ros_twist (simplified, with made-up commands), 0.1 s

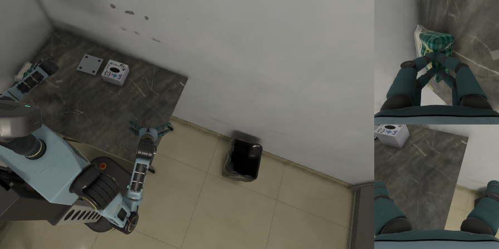R 429 -131 888, 63 44 -64, 57 -82 0, 112, tips 19 -93 114, 19 93 114, -19 93 114, -19 -93 114. L 304 569 821, -18 67 -72, 18 -70 -69, 0, tips 18 5 132, 19 -9 133, -19 -8 133, -19 7 132. Base. Camera 138 -459 2024, 33 15 -93, 59 -81 8

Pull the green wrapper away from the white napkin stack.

right_twist: {linear: {x: 0.000, y: 0.000, z: 0.000}, angular: {x: 0.00, y: 0.00, z: 0.00}}
right_gripper: {position: 0.112}
right_thumb: {thumb_x: 0.000, thumb_y: 0.000, thumb_z: 0.000}
right_index: {index_x: 0.000, index_y: 0.000, index_z: 0.000}
right_middle: {middle_x: 0.000, middle_y: 0.000, middle_z: 0.000}
right_ring: {ring_x: 0.000, ring_y: 0.000, ring_z: 0.000}
left_twist: {linear: {x: -0.047, y: -0.061, z: 0.000}, angular: {x: -0.11, y: -0.05, z: -0.17}}
left_gripper: {position: 0.000}
left_thumb: {thumb_x: 0.000, thumb_y: 0.000, thumb_z: 0.000}
left_index: {index_x: 0.000, index_y: 0.000, index_z: 0.000}
left_middle: {middle_x: 0.000, middle_y: 0.000, middle_z: 0.000}
left_ring: {ring_x: 0.000, ring_y: 0.000, ring_z: 0.000}
cmd_vel: {linear: {x: 0.000, y: 0.000}, angular: {z: 0.00}}
